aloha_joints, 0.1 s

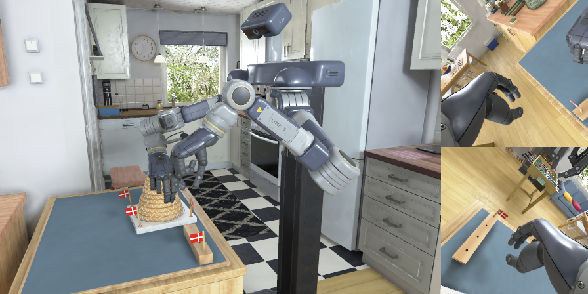R joints 3 74 -80 68 91 -61 -33, 469 145 168, 0 0 -100, -3 100 0, 17, tips 15 31 124, 24 62 125, 6 63 125, -10 40 66, -21 39 59. L joints 79 67 -55 102 72 -90 -2, 457 383 293, 0 0 -100, -98 21 0, 17, tips 15 -31 125, 24 -63 125, 6 -63 126, -10 -40 66, -21 -39 59. Torso joints 641. Base. Camera 634 1098 547, -33 -92 -22, -94 34 -1
[1.371, 1.173, -0.953, 1.788, 1.259, -1.571, -0.031, 0.18, 0.015, -0.031, 0.125, 0.024, -0.063, 0.125, 0.006, -0.063, 0.126, -0.010, -0.040, 0.066, -0.021, -0.039, 0.059, 0.050, 1.296, -1.403, 1.184, 1.587, -1.060, -0.582, 0.17, 0.015, 0.031, 0.124, 0.024, 0.062, 0.125, 0.006, 0.063, 0.125, -0.010, 0.040, 0.066, -0.021, 0.039, 0.059, 0.641, 0.000, 0.000, 0.000]

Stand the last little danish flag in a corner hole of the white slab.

[1.370, 1.177, -0.950, 1.787, 1.262, -1.574, -0.029, 0.18, 0.015, -0.031, 0.125, 0.024, -0.062, 0.125, 0.006, -0.063, 0.126, -0.010, -0.040, 0.066, -0.021, -0.039, 0.059, -0.074, 1.299, -1.431, 1.128, 1.558, -0.988, -0.502, 0.17, 0.015, 0.031, 0.124, 0.024, 0.062, 0.125, 0.006, 0.062, 0.125, -0.010, 0.040, 0.066, -0.021, 0.039, 0.059, 0.639, 0.000, 0.000, 0.000]
